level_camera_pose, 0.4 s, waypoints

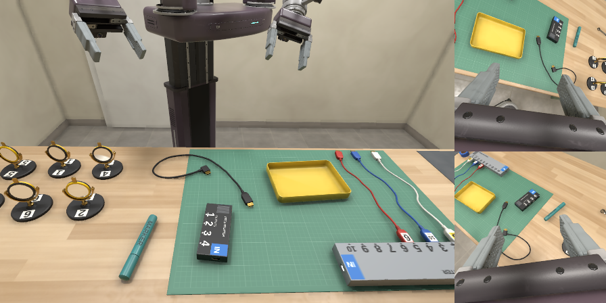R -221 134 532, 53 61 -59, -68 -11 -72, 86. L 165 175 675, -15 72 -67, -96 -28 -9, 90. Camera 1305, 2 58 81, 100 -3 0
R445533383553561441432489428086 L541544419485572433404472491090

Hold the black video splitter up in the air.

R451535379547568444429491430036 L520549390494573432405475481084
